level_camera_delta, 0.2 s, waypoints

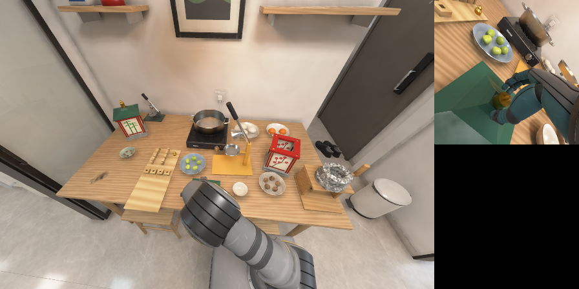R -73 721 371, 0 100 0, 10 0 100, 44, tips 13 11 104, 21 68 105, 6 67 105. Base. Head 6 46. Camera 788, 0 72 70, 100 0 0

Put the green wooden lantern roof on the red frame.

R500500500500500500499t500501500i499499500m500499500
